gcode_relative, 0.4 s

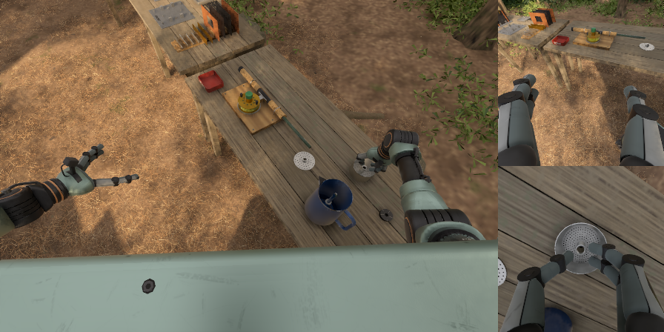R 518 -496 75, 18 -10 -98, -47 -88 0, 21, tips 0 -20 145, 12 19 146, -12 19 146. L 452 390 270, 72 -48 -50, -61 -79 -12, 126, tips 0 75 145, 12 -74 147, -12 -74 147. Base. Camera 117 -2 862, 47 -2 -88, -4 -100 0

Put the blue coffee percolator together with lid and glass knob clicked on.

T1 G91 G1 X2.7 Y-1.3 Z-21.1 A0.0 B0.0 C0.0 S16.3
T1 M100 (thumb) 0.0 2.8 0.8
T1 M100 (index) 0.0 -2.1 0.3
T1 M100 (middle) 0.0 -2.8 0.7
